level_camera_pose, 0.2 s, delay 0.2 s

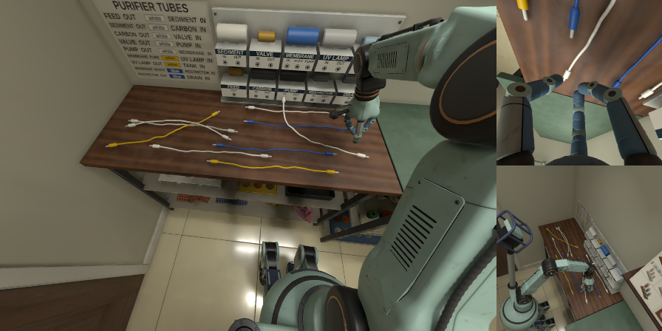R 390 469 405, 31 94 -12, 36 0 93, 18, tips 0 -37 146, 7 2 145, -6 3 145. Base. Head 6 60. Camera 565, 0 87 50, 100 0 0
R597617351531594488536500593018t500500500i500500500m500500500 B500500500 E500500

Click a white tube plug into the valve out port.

R604623347531594489532500595014i496500498m502500499
